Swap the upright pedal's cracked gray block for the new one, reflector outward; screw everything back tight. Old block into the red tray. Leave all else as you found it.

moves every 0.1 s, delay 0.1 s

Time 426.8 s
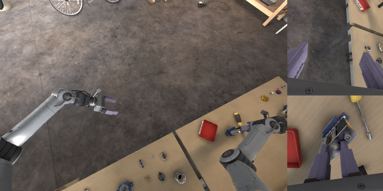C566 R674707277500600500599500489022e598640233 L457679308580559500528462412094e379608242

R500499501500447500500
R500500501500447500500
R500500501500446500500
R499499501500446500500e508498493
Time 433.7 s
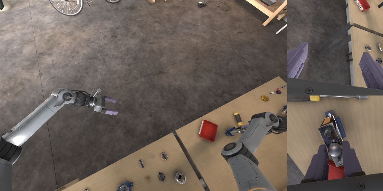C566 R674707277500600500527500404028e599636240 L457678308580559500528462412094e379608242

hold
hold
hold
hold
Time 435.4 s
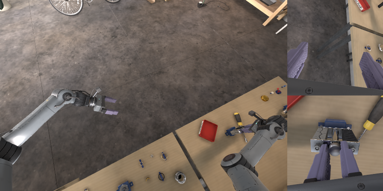C566 R674707277501600500568500573022e598640229 L457679308580559500528462412094e379608242

R499500501500447501500
R499500501500447501500
R499500501500446500500
R499500501500446500500
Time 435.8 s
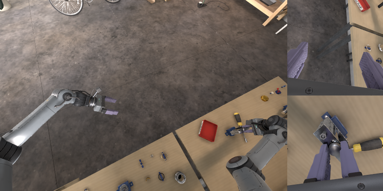C566 R674707277500600500492500600022e603639227 L457679308580559500528462412094e379608242

R499500500500447500500
R499500500500447500500
R499500500500446500500
R499500500500447500500e522486495
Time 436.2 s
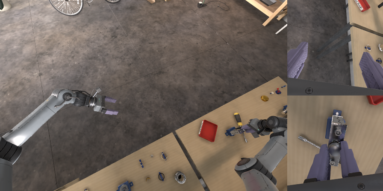C566 R674707277500600500421500561022e609636225 L457679308581559500528462412094e379608242

R499500500500447500500
R499500500500446500500
R499500500500447499500
R499500500500447500500
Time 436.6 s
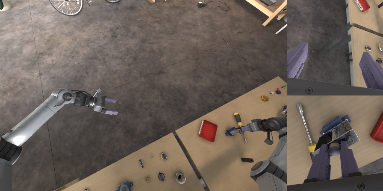C566 R674707278500600500401500483022e618629223 L457679308580559500528462412094e379608242

R499500500500447500500
R500500500500446499500
R500500500500446500500
R500500500500447500500e508491499
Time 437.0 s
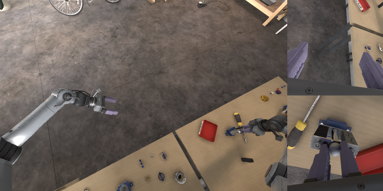C566 R674707277500600500446500416022e625622222 L457679308580559500528462412094e379608242

R500500500500447499500
R500500501500446499500
R500500501500446500500
R500500501500450500510
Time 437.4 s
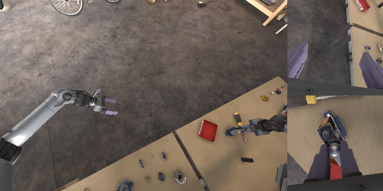C566 R674707277500600500525499403022e629618222 L457679308580559500528462412094e379608242

R500500501501470500505
R500500501501490500500
hold
hold
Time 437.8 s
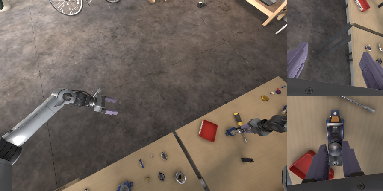C566 R674707277500600500559500420032e632615221 L457679308580559500528462412094e379608242

hold
hold
hold
R500499500500523500500e496506501
R500498500500546500500
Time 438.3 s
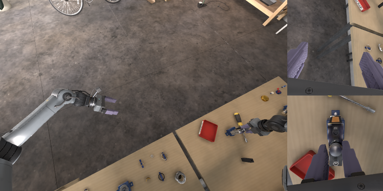C566 R674707277500600500559500419027e632615221 L457679308580559500528462412094e379608242

R499499500500553500500
R500499500499554500500e491511502
R500500500500554500500
R500500500500554500500
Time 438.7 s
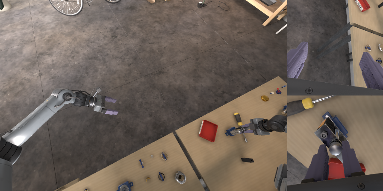C566 R674706278500600500487500401027e628619221 L457679308580559500528462412094e379608242

R500500500500554500500
R500500501500553500500e487513503
R500501500500553500500
R500501499500554500500
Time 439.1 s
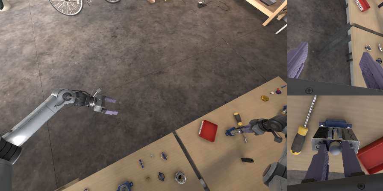C566 R674706278500600500418500442027e624624222 L457678308580559500528462412094e379608242

R500500500500554500500
R500499501500553500500e480515505
R500500500500553500500
R499501499500553500500
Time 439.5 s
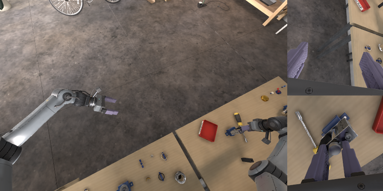C566 R674706278500600500402500522027e616631224 L457678308580559500528462412094e379608242

R500500500500553500500
R500500500499554500500
R500500500499553500500
R500500500500553500500
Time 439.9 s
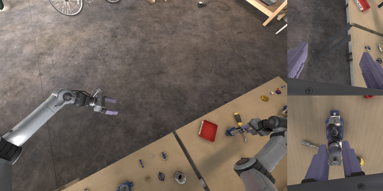C566 R674706277500600500450500587027e607636226 L457679308580559500528462412094e379608242

R501500500500553499500
R501500500500553499500
R500500501500553500500
R500500500500553500500
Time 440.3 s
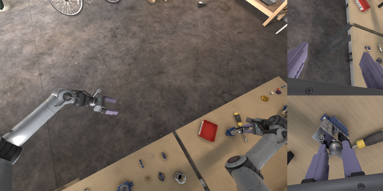C566 R674706277500600500530500595027e601640227 L457679308580559500528462412094e379608242

R500500500499553499500
R500500500499553500500
R500500500500553500500
R501500500500554499500
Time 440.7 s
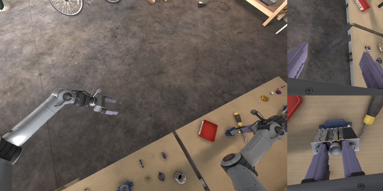C566 R674706277500600500591500542027e598640230 L457679308580559500528462412094e379608242

R500501500499554500500e499499505
R500500500500553500500
R501500499500553500500
R500501500500553500500
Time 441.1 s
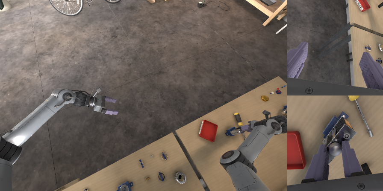C566 R674706277500600500592500462027e597640232 L457679308580559500528462412094e379608242

R500501501499553500500
R500501500499550500500
R500501500499531500500
hold
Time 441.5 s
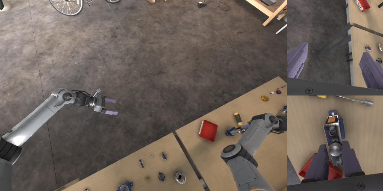C566 R674706278500600500536500407027e599637239 L457679308580559500528462412094e379608242

hold
R500500499500499500473
hold
R500500500
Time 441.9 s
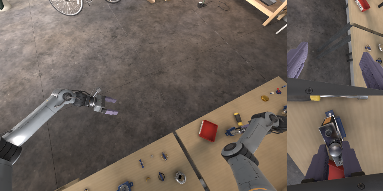C566 R674707277500600500528500404027e599636240 L457679308580559500528462412094e379608242

hold
hold
hold
hold
